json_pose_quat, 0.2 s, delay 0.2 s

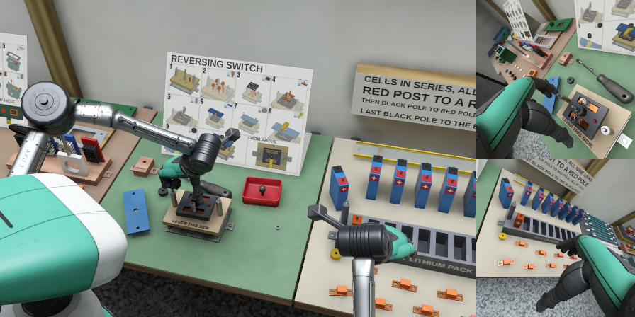R 535 -308 1068, 0 0 -100, 100 0 0, 96, tips 15 -12 123, 21 106 124, 4 106 125, -13 107 122, -28 104 102. L 476 176 992, -2 1 -100, 1 -100 -1, 83, tips 15 4 125, 23 -93 126, 6 -95 125, -10 -40 66, -21 -39 60. Base. Camera -41 -550 1926, 50 52 -69, 68 -73 -5
{"right": {"position": [0.535, -0.308, 1.068], "rotation": [0.001, -0.707, -0.707, 0.000], "gripper": 0.096, "thumb": [0.015, -0.012, 0.123], "index": [0.021, 0.106, 0.124], "middle": [0.004, 0.106, 0.125], "ring": [-0.013, 0.107, 0.122], "little": [-0.028, 0.104, 0.102]}, "left": {"position": [0.476, 0.176, 0.992], "rotation": [0.004, -1.000, -0.004, 0.011], "gripper": 0.083, "thumb": [0.015, 0.004, 0.125], "index": [0.023, -0.093, 0.126], "middle": [0.006, -0.095, 0.125], "ring": [-0.010, -0.040, 0.066], "little": [-0.021, -0.039, 0.060]}, "base": [0.000, 0.000, 0.000]}

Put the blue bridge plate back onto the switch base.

{"right": {"position": [0.535, -0.308, 1.069]}, "left": {"position": [0.462, 0.205, 0.979], "rotation": [-0.002, -0.969, 0.248, 0.016], "gripper": 0.074, "thumb": [0.015, -0.001, 0.125], "index": [0.023, -0.089, 0.126], "middle": [0.006, -0.087, 0.125], "little": [-0.021, -0.039, 0.059]}}
